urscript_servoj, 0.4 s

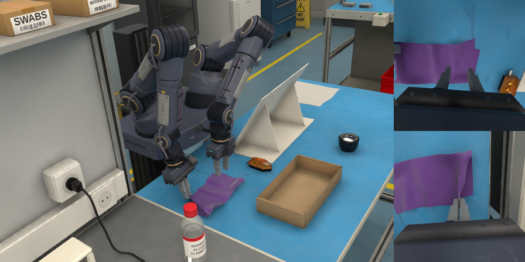R joints -3 46 -34 140 -35 -22 12, 299 -271 37, 20 6 -98, 4 -100 -5, 3. L joints -25 69 25 98 -57 47 -90, 335 -115 63, -3 0 -100, 0 100 0, 37. Torso joints 587. Base. Camera 1096 -1091 880, -59 66 -47, 78 63 -8
servoj([-0.0485, 0.7973, -0.6004, 2.4420, -0.6177, -0.3757, 0.2169]) # right
rq_move(249) # right
servoj([-0.4444, 1.2042, 0.4397, 1.7182, -0.9895, 0.8244, -1.5729]) # left
rq_move(169) # left
set_torso([0.587])
set_base([0.000, 0.000, 0.0000])

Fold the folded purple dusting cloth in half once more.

servoj([-0.0496, 0.7980, -0.6008, 2.4415, -0.6167, -0.3754, 0.2171]) # right
rq_move(255) # right
servoj([-0.5501, 1.2176, 0.3635, 1.8409, -1.0886, 0.6946, -1.3638]) # left
set_base([0.000, 0.000, -0.0001])
